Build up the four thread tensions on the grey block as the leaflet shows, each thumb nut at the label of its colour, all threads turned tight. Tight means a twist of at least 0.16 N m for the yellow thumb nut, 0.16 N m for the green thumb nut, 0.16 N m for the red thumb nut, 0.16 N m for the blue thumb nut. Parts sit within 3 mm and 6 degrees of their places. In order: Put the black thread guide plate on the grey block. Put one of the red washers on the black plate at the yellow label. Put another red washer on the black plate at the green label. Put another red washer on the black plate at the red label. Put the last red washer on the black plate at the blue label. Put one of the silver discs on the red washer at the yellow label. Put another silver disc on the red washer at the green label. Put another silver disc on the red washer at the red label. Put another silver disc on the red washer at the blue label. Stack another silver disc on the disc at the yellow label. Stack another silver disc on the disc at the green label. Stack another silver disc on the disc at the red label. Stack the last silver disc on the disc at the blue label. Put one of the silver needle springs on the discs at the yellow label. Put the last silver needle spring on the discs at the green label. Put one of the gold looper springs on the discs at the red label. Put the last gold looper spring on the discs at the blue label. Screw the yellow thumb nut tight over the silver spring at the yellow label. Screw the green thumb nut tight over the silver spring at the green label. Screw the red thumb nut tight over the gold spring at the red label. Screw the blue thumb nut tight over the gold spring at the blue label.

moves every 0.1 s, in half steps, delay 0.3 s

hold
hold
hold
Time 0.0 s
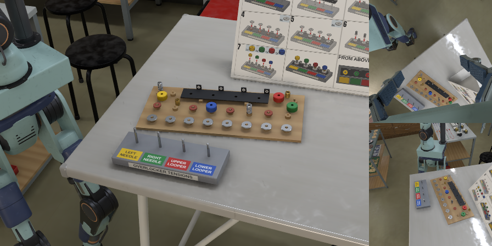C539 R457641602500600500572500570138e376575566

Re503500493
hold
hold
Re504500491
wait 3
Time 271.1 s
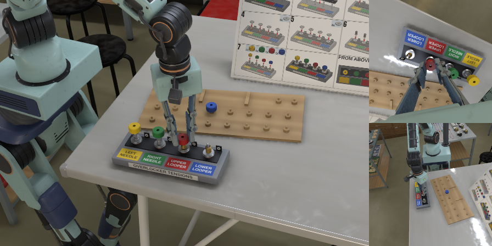C539 R483700483500600500401500483024e416587520

R500500500500602500500
R502500501500600500500
R502500501500602500500
R502500501500602500500
R502500501500602500500
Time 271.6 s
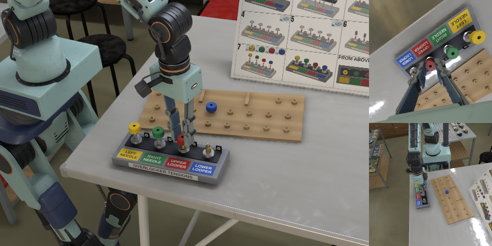C539 R483700483500600500429500570024e419586524

R502500501500602500500
R502500501500602500500
R502500501500600500500
R502500501500600500500
R502500501500600500500
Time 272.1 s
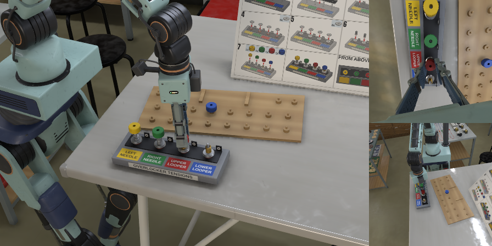C539 R483700483500600500517500598024e422586529

R502500501500600500500
R502500501500600500500
R502500501500600500500
R502500501500602500500
R502500501500600500500
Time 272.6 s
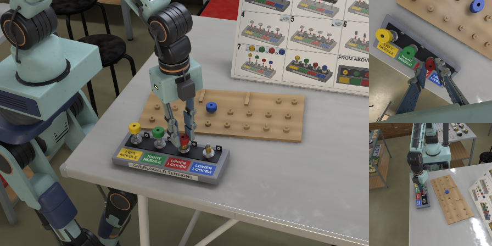C539 R483700483500600500586500551024e426586533

R502500501500602500500
R502500501500600500500
R502500501500600500500
R502500501500594500500
R502500501500584500500
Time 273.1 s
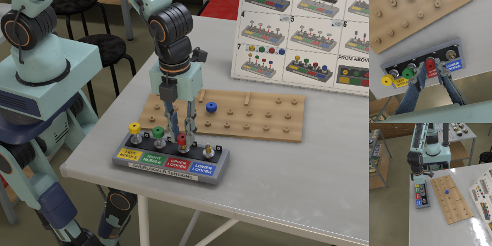C539 R483700483500600500591500459024e429586538

R502500501500568500500
R502500501500556500500
R502500501500542500500
R502500501500528500500
R502500501500516500500
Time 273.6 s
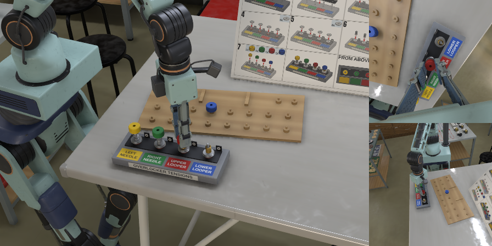C539 R483700483500600500528500404024e433587541

R502500501500508500500
hold
hold
R502500501501502498511
hold
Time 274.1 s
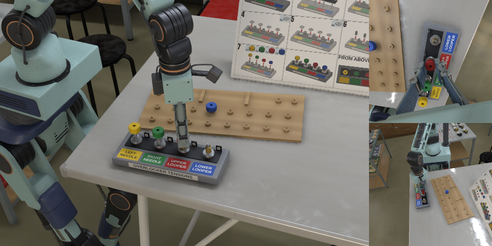C539 R483700483499600500510500401024e434588543

R502500501500500500500
hold
R500496500
R500484500
R500472500
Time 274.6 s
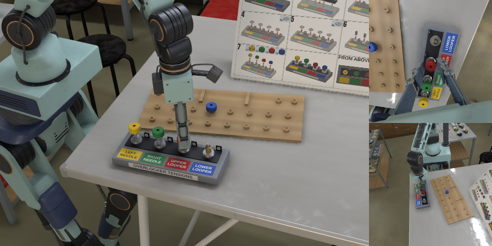C539 R483700483500600500509500400035e434588543

R498466499
R500468500500498500500
R502478505500486500500
R504492511502470501500
R508498517502448501500
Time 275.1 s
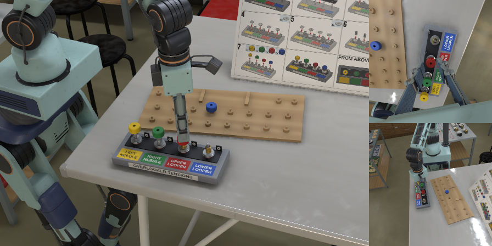C539 R483694483500600500510500400035e432586544

R511500525500428500500
R512500532498416499500
R513500533500406500500
R515500534500402500500
R515500534500402500500
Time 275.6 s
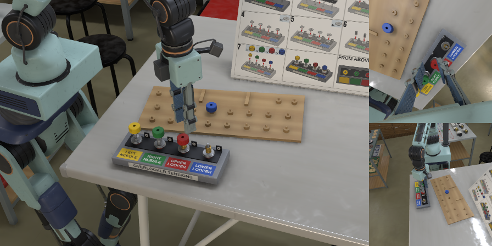C539 R485692487500600500553500416035e429585544

R514500535500402500500
R515500534500402500500
R514500535500402500500
R513500535500402500500
R514500535502400501500
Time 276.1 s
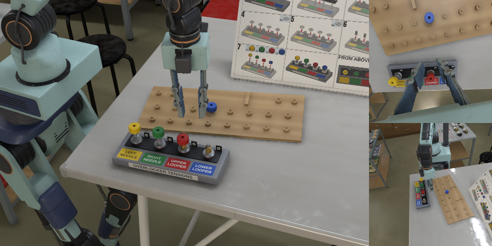C539 R489692497500600499600500493035e426583544

R515500534502400501500
R515500534500400500500
R514500535500400500500
R514504535500402500500
R515512534500400500500
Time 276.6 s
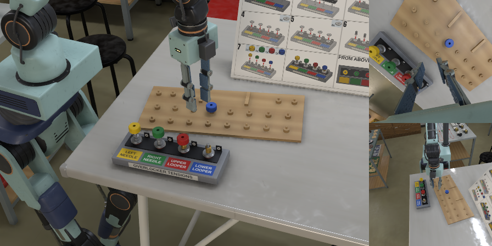C539 R493692506500600500564500577035e424582543

R513520533502402501500
R515526534502404501500
R513528533500408500500
R512528530501414498500
R511524525501432498500
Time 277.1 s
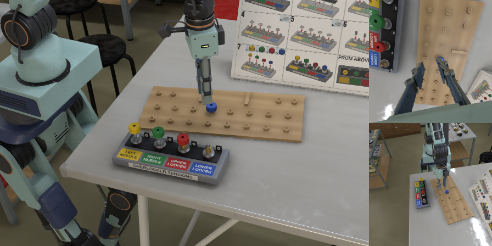C539 R497695516500600500475500597035e424583542

R508518517500450500500
R504510511500470500500
R502506505500484500500
hold
R500500500500498500500
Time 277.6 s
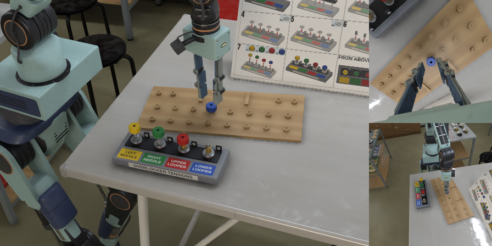C539 R500702523500600500421500562035e427585539

R500500500
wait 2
R500502500
R500512500
R500524500
R500528500
R500524500
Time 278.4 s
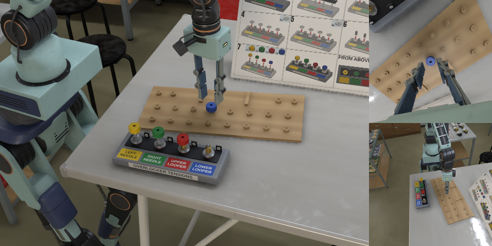C539 R500702523500600500418500558035e427585539

R500518500
R500512500
R500506500
hold
hold
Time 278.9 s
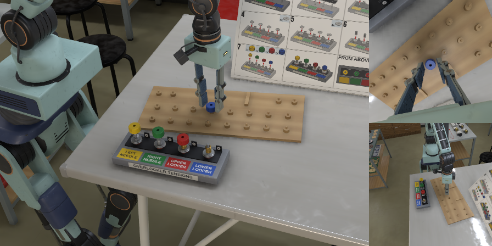C539 R500709523500600500418500558035e430587538

R500500500500500500484
hold
hold
hold
hold
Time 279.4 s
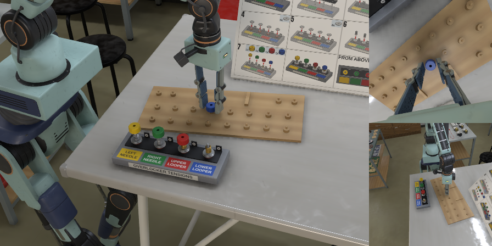C539 R500709523500600500418500558029e431587537

hold
R500500500500500500490
hold
hold
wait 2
R500488500
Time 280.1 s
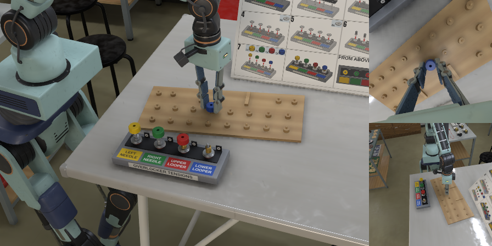C539 R500710523500600500418500558026e431587537

R500476500
R500466500
R501462498
R501456489
R498452475
R497458454
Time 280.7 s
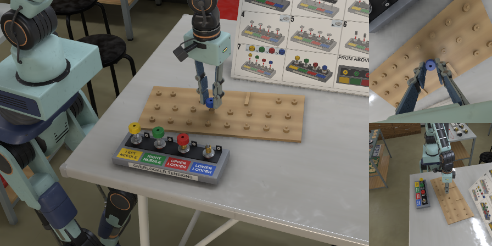C539 R500705523500600500418500558026e428586538

R495468436
R493478420
R494490413
R496498410
R495504412
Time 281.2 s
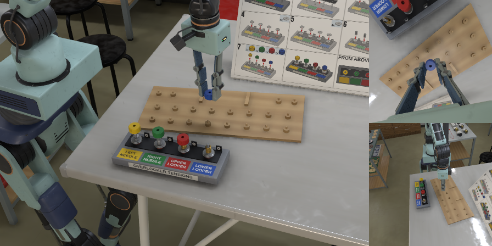C539 R500693514500600500418500558026e424584537

R492506413
R493506420
R497504437
R497502454
R498502471
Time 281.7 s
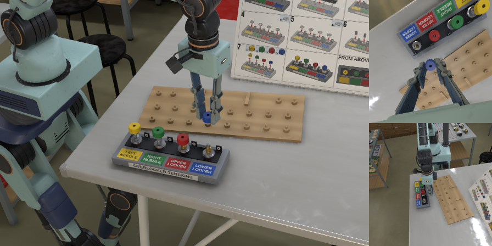C539 R498693492500600500418499558026e426588527

R499502484
R501500494
hold
R500500500
hold
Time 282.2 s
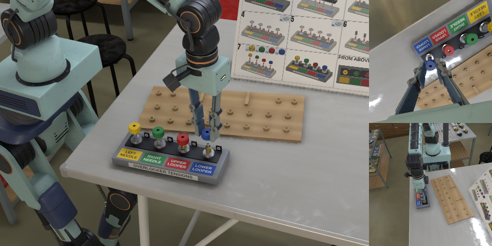C539 R497694478500600500418500558026e428592522

hold
R500514500
R499528497
R499526497
R500516500
R499510502
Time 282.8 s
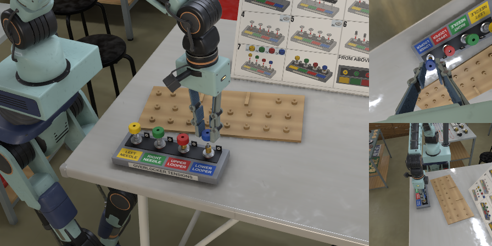C539 R497695478500600500418500558026e428592522

R500510500501506498500
R500506500501542498500
R500504500500582500500
R500504500500602500500
R500504500500606500500
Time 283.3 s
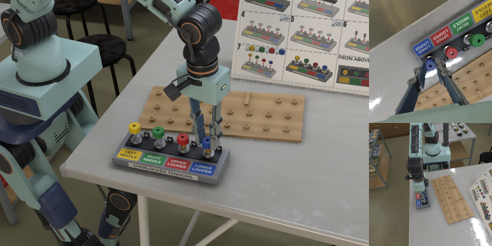C539 R497699477500600500419500559026e429593521

R500504500500606500500
R502504501499606502500
R503504499502604501500
R501504498500606500500
R502504501500606500500
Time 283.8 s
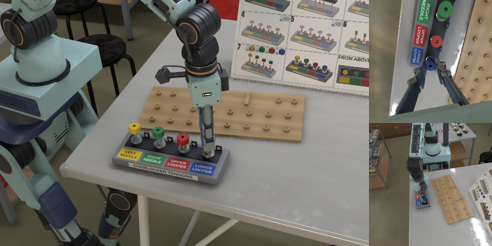C539 R497699477501600500496500600026e432592525

R502502501500606500500
R502502501500606500500
R502502501500606500500
R503502499500602500500
R502502501500606500500
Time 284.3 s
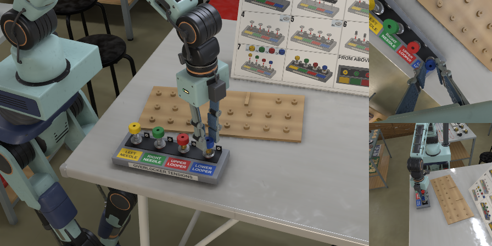C539 R497699477500600500581500559026e436593531

R502502501500604500500
R502502501500604500500e524510524
R502502501500604500500
R502502501500606500500
R502502501500604500500
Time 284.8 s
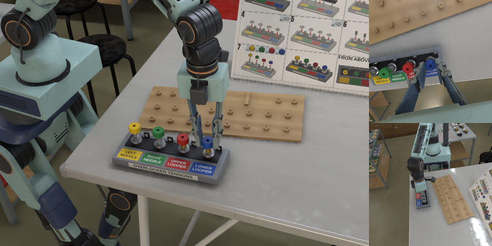C539 R497699477500600499593500464026e441594536

R502502501500602500500
R502502501502604501500
R502502501502596501500
R502502501500560500500
hold
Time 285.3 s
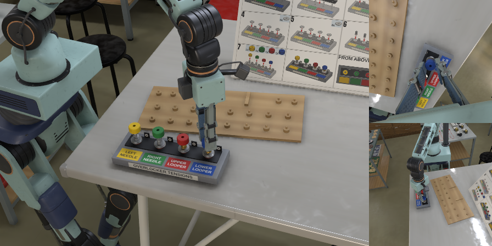C539 R497699477500600500522500402026e446597542

hold
hold
R502502501501500498510
R502502501501500498507
hold
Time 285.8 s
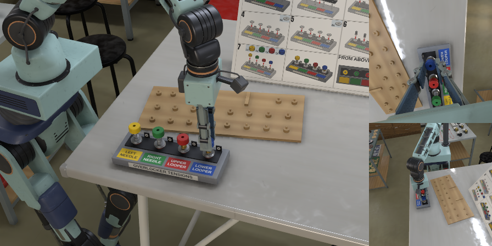C539 R497699477499600500476500403026e449599544

hold
R501500498500476500500
R501500498500434500500
R500500500500406500500
R498498499500398500500
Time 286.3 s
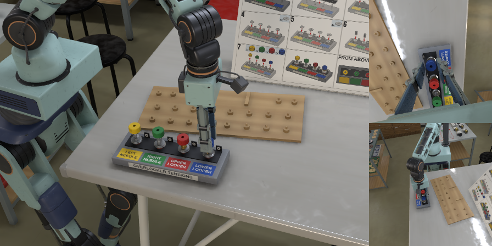C539 R497700478500600500476500403033e449599544

R500500500500396500500
R500500500498398499500
R500500500498396499500
R498500499500396500500
R499500497500396500500
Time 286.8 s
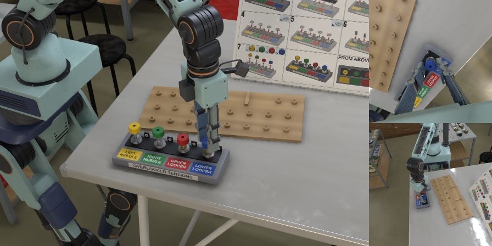C539 R497700477500600500554500416033e445596539

R500500500500398500500
R499500502500398500500
R500500500500396500500
R500500500500396500500
R500500500500398500500
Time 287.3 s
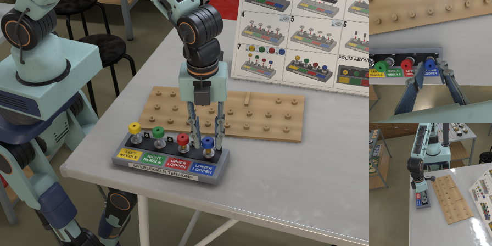C539 R497700477500600499600500498033e439594534

R500500500500398500500
R500500500500396500500
R500500500500398500500
R500500500500398500500
R500500500500396500500
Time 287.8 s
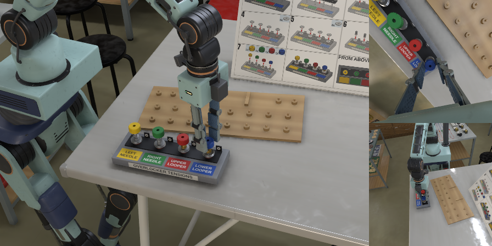C539 R497700477500600499557500582033e435593529

R500500500500398500500
R500500500500396500500
R500500500500396500500
R500500500500396500500
R500502500500398500500
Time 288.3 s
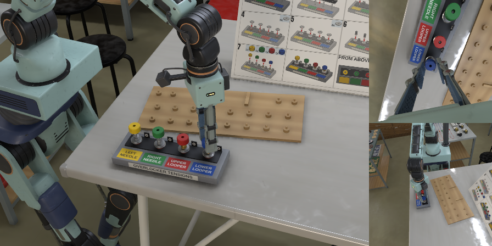C539 R497700477500600500473500596033e431593523

R500502500500396500500
R500500500500396500500
R498500499500396500500e490504484
R498500499500396500500
R500500500502420501500
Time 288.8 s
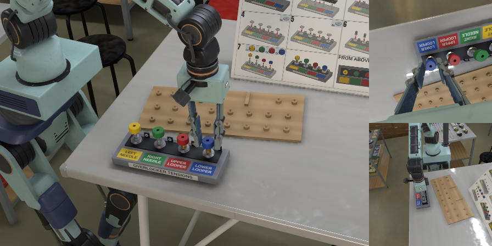C539 R497700477500600500402500522033e427594518

R500500500502462501500
hold
hold
R500500500500502500486
R500500500
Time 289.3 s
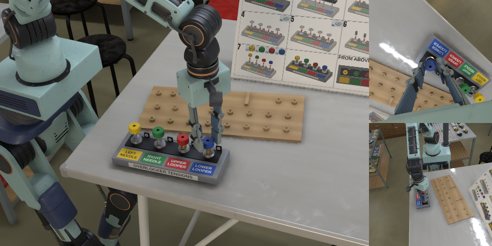C539 R497700477500600501415500448033e425595513

hold
hold
hold
hold
R500500500500524500490
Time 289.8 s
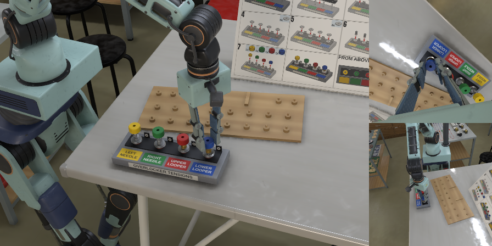C539 R497700477500600501414500448026e425595513

R500500500500564500500
R500500500498592499500
R500500500498602499500
R500500500500602500500
R500500500500606500500
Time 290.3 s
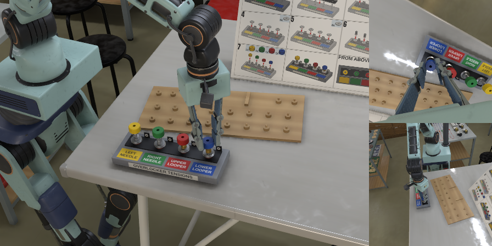C539 R497700477500600501402500479026e426594515

R502500501500602500500
R502500501500604500500
R502500501500604500500
R502500501500602500500
R503500499500604500500
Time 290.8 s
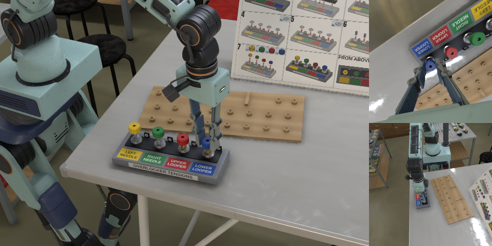C539 R497700477500600500428500569026e429593521

R503500499500604500500
R503500499500602500500
R503500499500604500500
R503500499500602500500
R503500499500602500500
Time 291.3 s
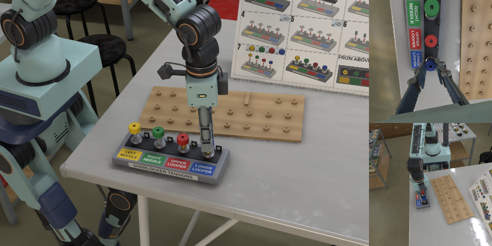C539 R497700477500600500517500599026e433593526

R503500499500602500500
R503500499500604500500
R503500499500604500500
R503500499500602500500
R503500499500602500500
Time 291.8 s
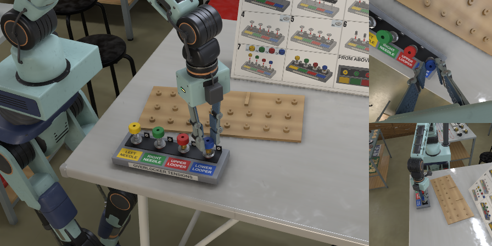C539 R497700477500600500591500541026e437593531

R503500499500602500500
R503500499500604500500e522510524
R503500499500604500500
R503500499500602500500
R503500499500602500500
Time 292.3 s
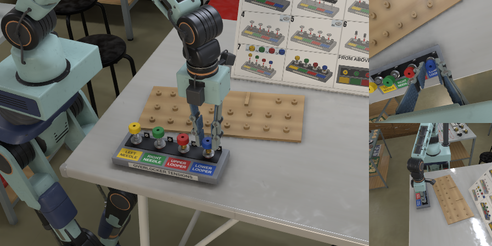C539 R497700477500600500584500446026e441595536

R503500499500604500500
R502500501502602501500
R502498501502580501500
R502498501500536500500
hold
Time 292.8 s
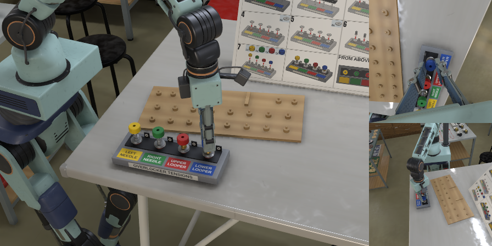C539 R497700477500600500502500400026e447597542

hold
R502498501500498500510
R502498501500498500507
hold
hold
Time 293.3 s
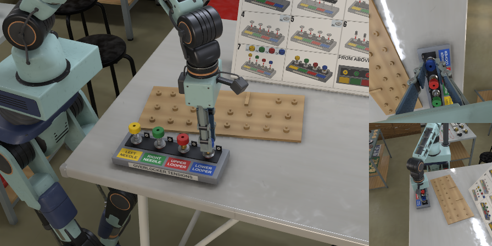C539 R497700477500600500475500403026e449599544

R498502499500494500500
R498502499500456500500
R498500499500418500500
R500500500500400500500
R500500500500398500500
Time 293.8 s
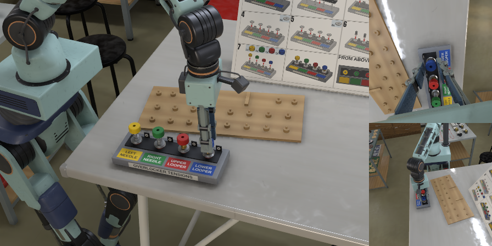C539 R497700477500600500482500402033e449599544

R500500500500396500500
R500498500500398500500
R500500500500398500500
R500500500500396500500
R498500499500398500500
